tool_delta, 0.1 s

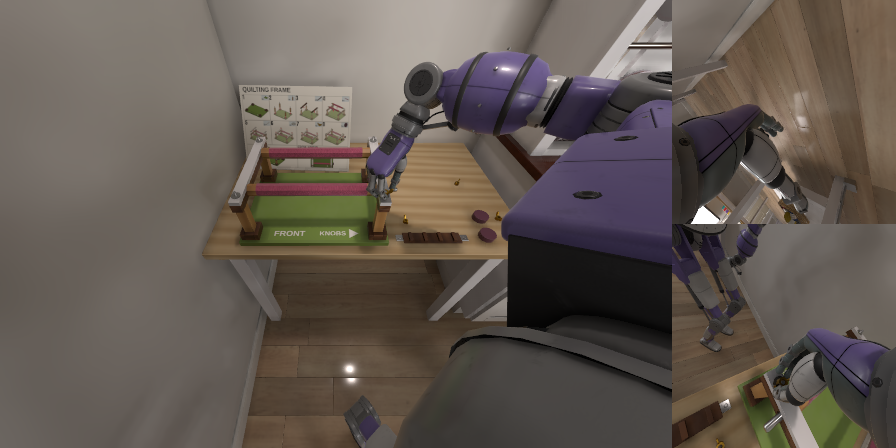R 127 368 421, 16 98 11, -81 19 -55, 18, tips 14 30 125, 24 63 125, 7 64 125, -10 41 66. L -11 842 -447, 92 40 -7, 33 -64 69, 96, tips 15 12 123, 21 -106 124, 4 -106 125, -13 -107 122. Base. Head -40 50. Camera 1325, 0 76 65, 100 0 0

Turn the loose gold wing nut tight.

R499502499499512562499t501501500i500499500m500499500r500500500 L500500500500500500500
